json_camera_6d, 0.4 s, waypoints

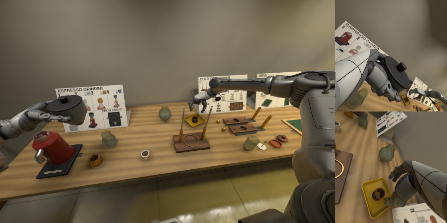R 207 -10 793, 0 77 63, -92 -25 30, 59, tips 13 14 134, 26 89 136, 7 89 136, -11 44 71. L -384 -12 442, 92 -11 37, 36 59 -72, 98, tips 9 6 133, 25 -109 135, 7 -107 135, -11 -107 132. Base. Head -13 39. Camera 609, 0 -77 -63
{"right": {"position": [0.207, -0.010, 0.793], "rotation": [-0.391, 0.584, -0.711, -0.920, -0.250, 0.301], "gripper": 0.059, "thumb": [0.013, 0.014, 0.134], "index": [0.026, 0.089, 0.136], "middle": [0.007, 0.089, 0.136], "ring": [-0.011, 0.044, 0.071]}, "left": {"position": [-0.384, -0.012, 0.442], "rotation": [0.138, -0.799, -0.585, 0.365, 0.590, -0.720], "gripper": 0.098, "thumb": [0.009, 0.006, 0.133], "index": [0.025, -0.109, 0.135], "middle": [0.007, -0.107, 0.135], "ring": [-0.011, -0.107, 0.132]}, "base": [0.000, 0.000, 0.000], "head": [-0.220, 0.682]}

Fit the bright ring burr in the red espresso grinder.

{"right": {"position": [0.177, -0.084, 0.722], "rotation": [-0.415, 0.578, -0.703, -0.910, -0.266, 0.319], "gripper": 0.059, "thumb": [0.012, 0.013, 0.134], "index": [0.026, 0.089, 0.136], "middle": [0.007, 0.089, 0.136], "ring": [-0.011, 0.043, 0.070]}, "left": {"position": [-0.384, -0.012, 0.441], "rotation": [0.138, -0.799, -0.585, 0.365, 0.591, -0.720], "gripper": 0.083, "thumb": [0.006, -0.038, 0.133], "index": [0.024, -0.089, 0.138], "middle": [0.006, -0.088, 0.134], "ring": [-0.010, -0.101, 0.133]}, "base": [0.000, 0.000, 0.000], "head": [-0.220, 0.682]}
